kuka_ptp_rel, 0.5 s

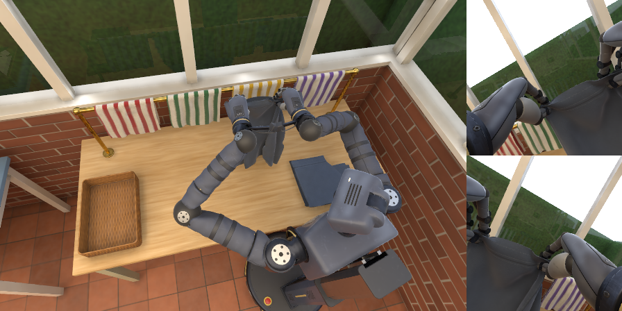R joints 99 13 -57 108 21 -114 73, 555 -26 507, 68 1 -73, 71 -25 66, 0, tips 15 37 125, 22 51 126, 9 53 128, -13 47 122, -28 49 109. L joints 98 44 -56 112 50 -71 59, 587 113 507, 61 -31 -73, -75 9 -66, 0, tips 15 -38 124, 21 -50 126, 9 -53 127, -13 -47 122, -28 -49 109. Torso joints 659. Base. Camera 15 445 1273, 43 -24 -87, -43 -90 3

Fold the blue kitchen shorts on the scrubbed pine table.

; hold
